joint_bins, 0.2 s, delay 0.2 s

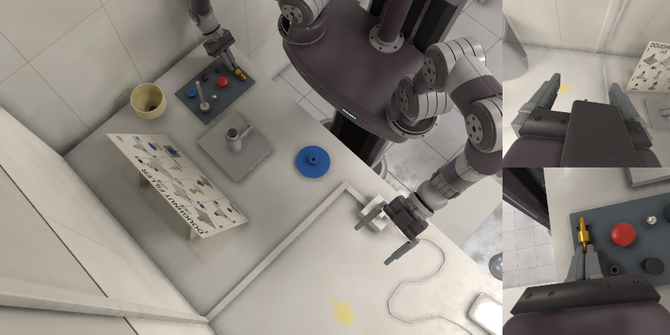R joints 78 83 20 70 11 43 2, 140 -426 31, 2 59 -81, 100 -2 0, 7. L joints 60 7 51 125 -65 -59 -3, 347 333 351, 84 -10 -52, -12 -99 0, 94. Torso joints 864. Base. Camera 664 305 1506, -20 -26 -95, -72 70 -4

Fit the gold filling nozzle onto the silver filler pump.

129 112 137 146 145 118 135 1 128 128 128 128 128 128 128 255 128 128 128 128
